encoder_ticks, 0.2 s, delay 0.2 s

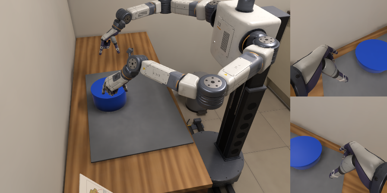R joints 78 58 -78 87 75 -52 39, 664 -311 230, 3 28 -96, 100 -5 1, 64, tips 15 -7 124, 15 101 125, 6 44 74, -10 40 66, -22 39 59. L joints 83 30 -85 84 61 -57 63, 683 63 230, 0 -28 -96, -100 4 -1, 65, tips 15 8 124, 15 -101 125, 6 -44 74, -10 -40 66, -22 -39 59. Torso joints 765. Base. Camera 739 955 935, -17 -75 -64, -97 23 -1
2932,2713,1162,3036,2896,1460,2493,64,15,-7,124,15,101,125,6,44,74,-10,40,66,-22,39,59,2995,2394,1077,3001,2740,1403,2763,65,15,8,124,15,-101,125,6,-44,74,-10,-40,66,-22,-39,59,765,0,0,2048

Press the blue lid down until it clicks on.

done
